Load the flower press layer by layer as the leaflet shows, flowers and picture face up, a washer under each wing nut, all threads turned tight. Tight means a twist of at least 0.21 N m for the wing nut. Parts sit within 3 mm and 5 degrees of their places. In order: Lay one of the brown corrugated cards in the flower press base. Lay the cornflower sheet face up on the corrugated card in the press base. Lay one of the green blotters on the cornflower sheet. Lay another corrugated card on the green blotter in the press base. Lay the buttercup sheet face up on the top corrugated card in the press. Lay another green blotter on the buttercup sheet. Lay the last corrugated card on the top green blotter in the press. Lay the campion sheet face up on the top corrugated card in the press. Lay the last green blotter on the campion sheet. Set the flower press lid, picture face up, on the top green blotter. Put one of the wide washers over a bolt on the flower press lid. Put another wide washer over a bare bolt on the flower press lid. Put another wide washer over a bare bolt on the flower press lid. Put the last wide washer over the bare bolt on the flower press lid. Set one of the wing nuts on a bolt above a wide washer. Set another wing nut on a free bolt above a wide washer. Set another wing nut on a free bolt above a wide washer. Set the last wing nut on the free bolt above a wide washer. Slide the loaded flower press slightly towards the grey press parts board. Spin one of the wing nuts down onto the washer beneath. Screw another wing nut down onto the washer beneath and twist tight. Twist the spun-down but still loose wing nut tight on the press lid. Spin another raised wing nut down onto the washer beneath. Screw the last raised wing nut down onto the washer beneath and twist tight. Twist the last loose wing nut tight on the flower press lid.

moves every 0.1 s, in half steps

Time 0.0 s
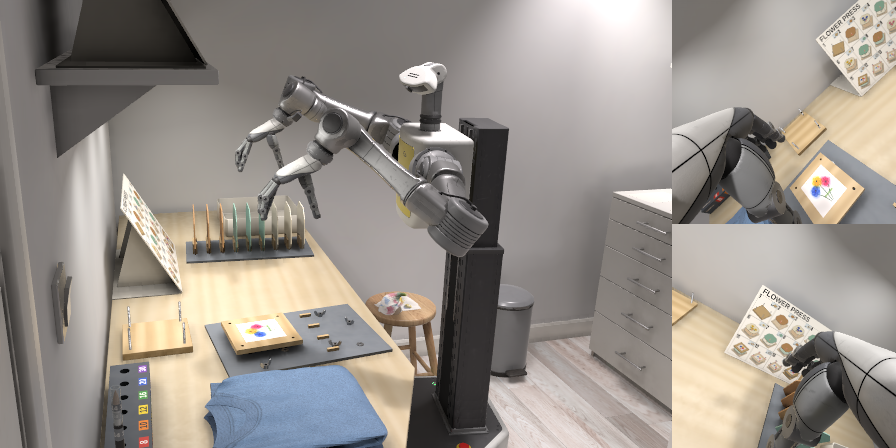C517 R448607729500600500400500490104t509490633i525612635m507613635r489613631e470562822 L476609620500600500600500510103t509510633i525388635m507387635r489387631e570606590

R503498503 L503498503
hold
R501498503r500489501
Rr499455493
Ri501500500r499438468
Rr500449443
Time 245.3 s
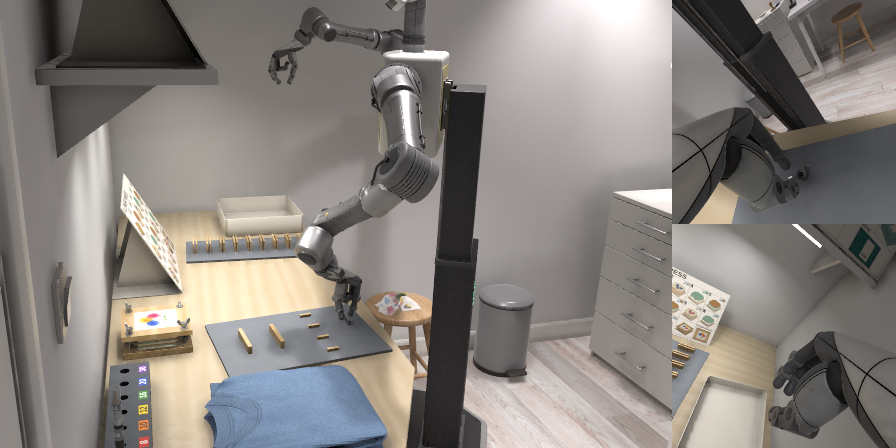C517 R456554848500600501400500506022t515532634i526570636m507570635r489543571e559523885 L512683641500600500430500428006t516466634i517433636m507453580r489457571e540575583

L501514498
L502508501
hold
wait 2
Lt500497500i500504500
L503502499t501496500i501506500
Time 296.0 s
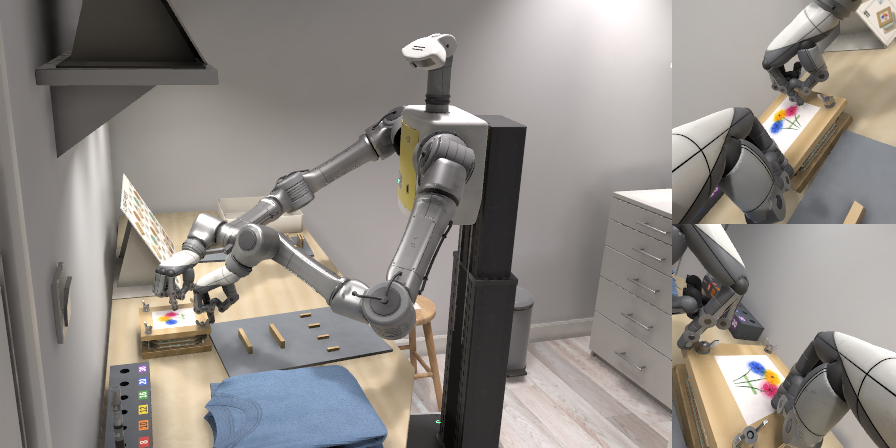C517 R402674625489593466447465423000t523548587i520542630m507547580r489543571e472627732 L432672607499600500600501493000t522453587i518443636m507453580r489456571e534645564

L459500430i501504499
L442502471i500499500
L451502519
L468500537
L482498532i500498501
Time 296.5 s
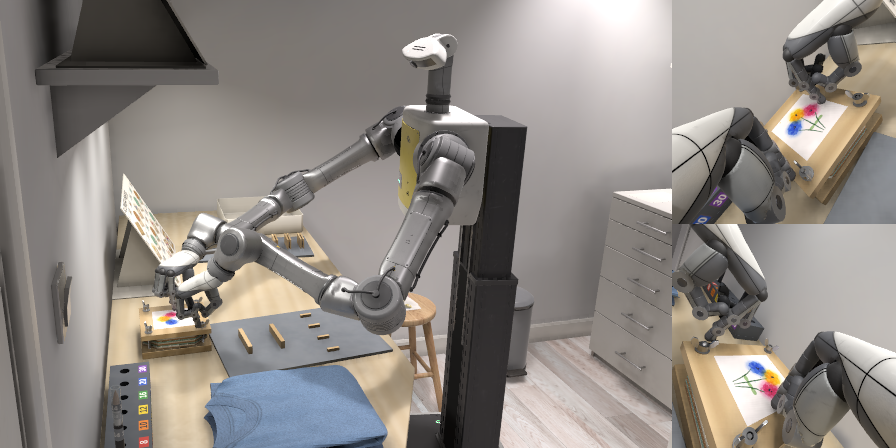C517 R402674625488593466447465423000t523548587i520542630m507547580r489543571e472626732 L423673601501600500600499494000t522453587i519451633m507453580r489456571e526642565

L492500516
L499496508i499498501
L505476510i499496501
L509458512i499496501
L507466509i499496501
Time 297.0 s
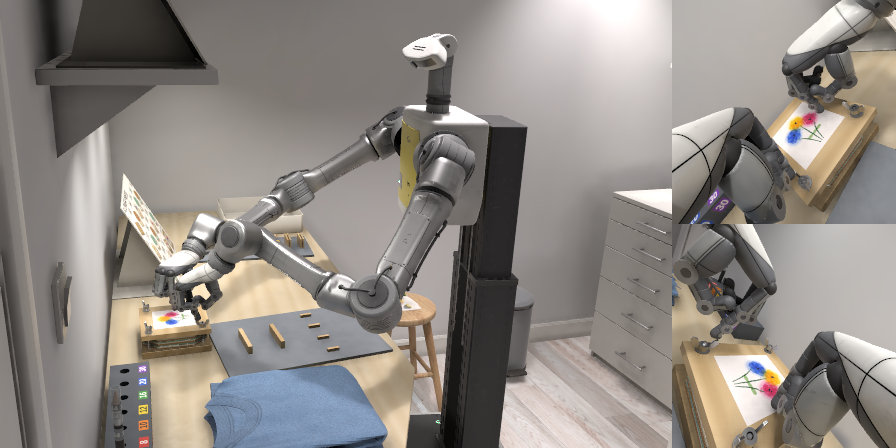C517 R402674625488593466447466423000t523548587i520542630m507547580r489543571e472626732 L423669602500600500600500494000t522453587i519449634m507453580r489456571e525641565

Ri499501501 L503486503i500499501
Li500501500
Li500502499
Li500501500
L497500501
Ri499502501 Li500501500
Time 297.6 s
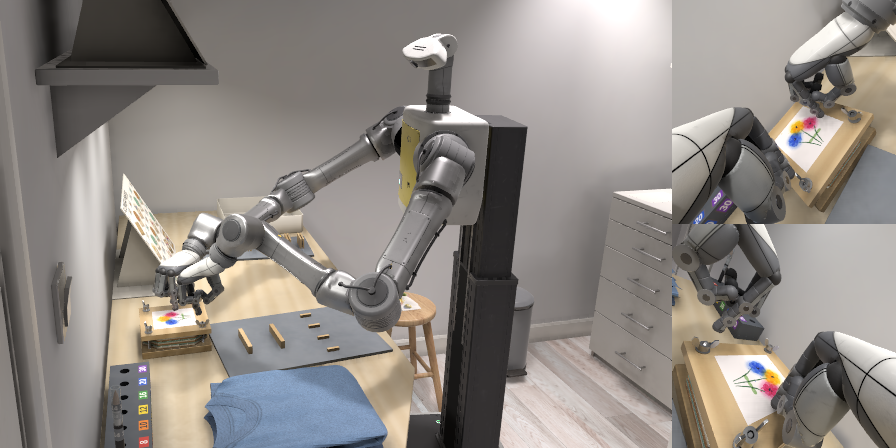C517 R402674625488593466447465423000t522547587i520542631m507547580r489543571e472627732 L424666603500600500600500494000t522453587i518448635m507453580r489456571e524641565

Li500501500
L496502494500502500500
Ri499503501 L493506483
L494514481
Ri498505502 L495526490
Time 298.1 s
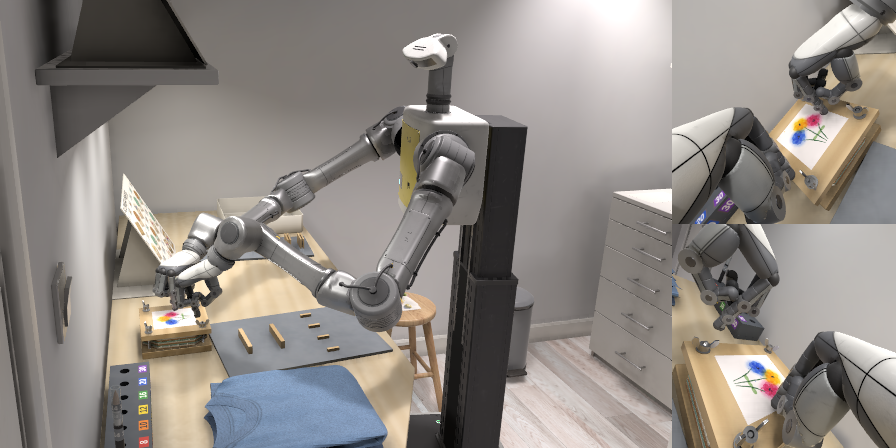C517 R402674625488593466447465423000t522547587i520542630m507547580r489543571e472627732 L423667601500600500600500493000t522453587i519450634m507453580r489456571e525640564

Ri498506502 L497530497
Ri497507503 L500528500
L497518508
L490508516
L489502524
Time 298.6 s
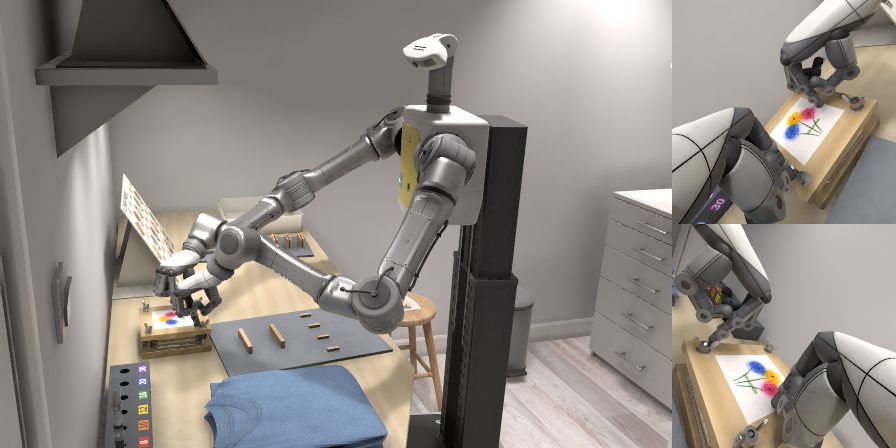C517 R402674625488593466447465423000t522548587i520543631m507547580r489543571e472627732 L422672602500600500600500493000t522453587i519450634m507453580r489456571e525642566

L497502533i500498501
Ri497508503 L507502539
L518502534i500497501
Ri497510504 L520502528
L513504524503502499500i500503499
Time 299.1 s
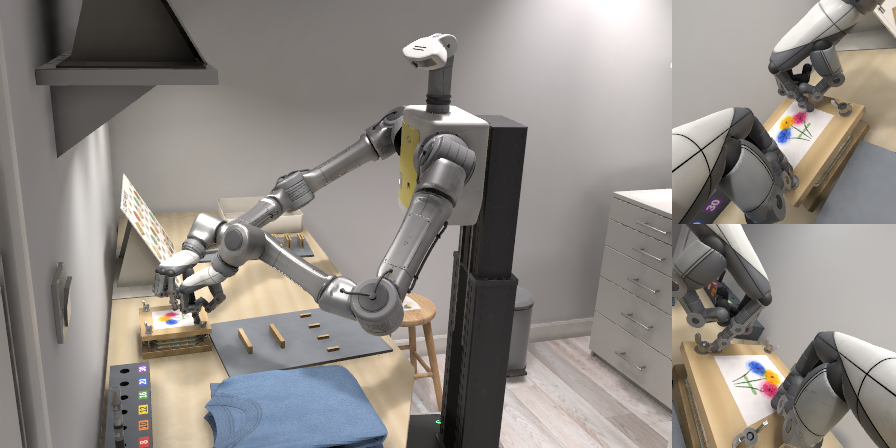C517 R402674625488594467447466422000t522548587i520542630m507547580r489543571e472626732 L424672606500600499600500494000t522453587i517439637m507453580r489456571e526644568

L502490507i502510497
Ri496510504 L493466485i502514496
Ri497510504 L491458471500500500500i503517496
L497476480i502514496
Ri497510503 L496494494i500501500
